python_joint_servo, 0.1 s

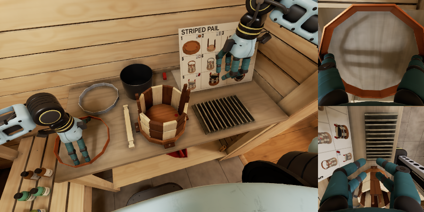R joints 114 75 -99 109 -79 101 34, 425 -352 1042, 0 0 -100, -100 0 0, 21, tips 18 -19 131, 19 19 131, -19 19 131, -19 -19 131. L joints 81 61 -97 122 78 -80 -118, 392 213 852, 0 0 -100, 100 0 0, 112, tips 19 89 118, 19 -84 122, -19 -84 122, -19 89 118. Torso joints 673. Base. Head -15 54. Camera 124 -20 1363, 56 -15 -81, -26 -96 0
right.servo_j([1.996, 1.315, -1.731, 1.895, -1.387, 1.771, 0.595])
right.gripper.move(0.021)
right.move_thumb(0.018, -0.019, 0.131)
right.move_index(0.019, 0.019, 0.131)
right.move_middle(-0.019, 0.019, 0.131)
right.move_ring(-0.019, -0.019, 0.131)
left.servo_j([1.414, 1.071, -1.694, 2.125, 1.364, -1.389, -2.059])
left.gripper.move(0.112)
left.move_thumb(0.019, 0.089, 0.118)
left.move_index(0.019, -0.084, 0.122)
left.move_middle(-0.019, -0.084, 0.122)
left.move_ring(-0.019, 0.089, 0.118)
torso.move(0.673)
base.move(0.000, 0.000, 0.000)
head.move(-0.266, 0.948)

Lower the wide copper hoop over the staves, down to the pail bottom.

right.servo_j([1.995, 1.314, -1.731, 1.893, -1.388, 1.770, 0.594])
left.servo_j([1.402, 1.169, -1.699, 2.138, 1.356, -1.371, -2.145])
left.move_thumb(0.019, 0.106, 0.098)
left.move_index(0.019, -0.110, 0.091)
left.move_middle(-0.019, -0.110, 0.091)
left.move_ring(-0.019, 0.105, 0.099)
